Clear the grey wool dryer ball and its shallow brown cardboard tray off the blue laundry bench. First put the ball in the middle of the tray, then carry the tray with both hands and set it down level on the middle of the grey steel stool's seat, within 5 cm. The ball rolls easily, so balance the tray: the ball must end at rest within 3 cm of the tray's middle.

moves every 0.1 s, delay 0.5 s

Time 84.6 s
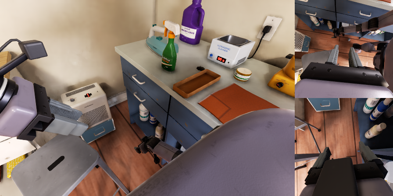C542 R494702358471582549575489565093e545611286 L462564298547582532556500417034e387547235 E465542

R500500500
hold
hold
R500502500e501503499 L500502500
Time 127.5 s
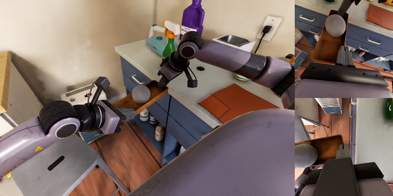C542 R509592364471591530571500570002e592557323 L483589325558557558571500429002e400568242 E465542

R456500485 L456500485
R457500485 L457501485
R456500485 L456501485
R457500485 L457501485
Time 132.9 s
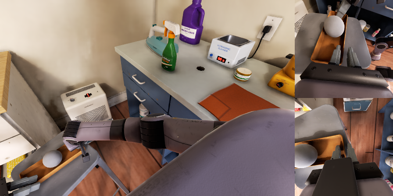C542 R421652334470590530571500570024e506582305 L394649295558557558571500429024e390586203 E465542

R506456494 L488462488
R505459495e504486513 L492473491
R504467496 L496487496
R503477497 L499496499
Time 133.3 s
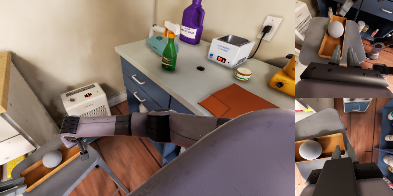C542 R423640331470590530571500570024e512582311 L388636289557557558571500430024e384579194 E465542

R501488498
hold
hold
hold
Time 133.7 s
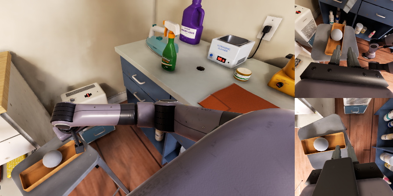C542 R426622329470590531571500570024e514577317 L383621284558557558571500430024e381573188 E465542

hold
hold
hold
hold
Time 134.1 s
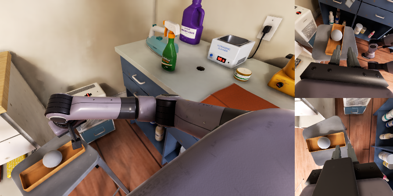C542 R426618328470591530571500570024e514576317 L383621284558557558571500430024e381573188 E465542

hold
hold
hold
hold
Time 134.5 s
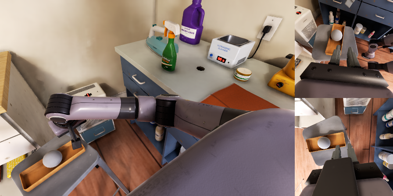C542 R426618328470591530571500570024e514576317 L383621284558557558571500430024e381573188 E465542

hold
hold
hold
hold
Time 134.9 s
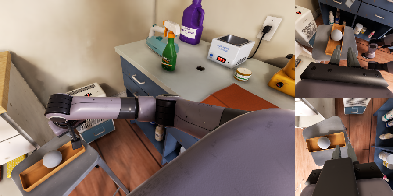C542 R426618328470591530571500570024e514576317 L383621284558557558571500430024e381573188 E465542

done
